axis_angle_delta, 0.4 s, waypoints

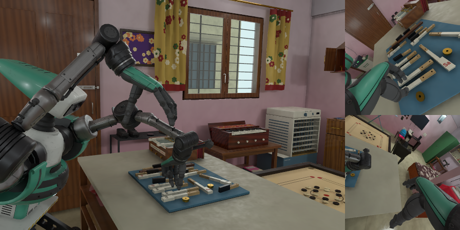R 482 -241 358, 0 0 -100, 100 0 0, 96, tips 15 -12 123, 21 106 124, 4 106 125, -13 107 122, -28 104 102. L 561 60 66, 1 1 -100, 44 -90 0, 19, tips 15 -30 124, 23 -64 125, 6 -64 125, -10 -40 66, -21 -39 59. Base. Camera 549 -935 466, -1 99 -13, 100 1 2

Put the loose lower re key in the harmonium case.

right position: -0.1 0.0 0.0
left position: 0.4 -0.1 -2.9; rotation: -0.21 0.13 0.97 2.0; gripper: 2.0; thumb: 0.0 0.0 0.0; middle: 0.0 -0.1 0.0; ring: 0.0 0.0 0.0; little: 0.0 0.0 -0.1
base: 0.0 0.0 0.0
